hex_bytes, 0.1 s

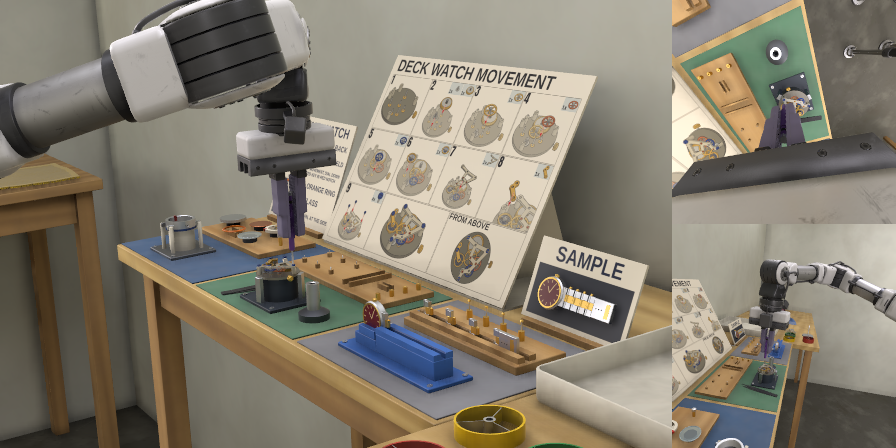R -73 340 1335, 0 100 0, -91 0 -41, 8. Base. Camera 1281, -1 25 97, 100 5 0

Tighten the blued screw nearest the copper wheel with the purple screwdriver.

7FF7FE7F38087FF6ABFF2800800800
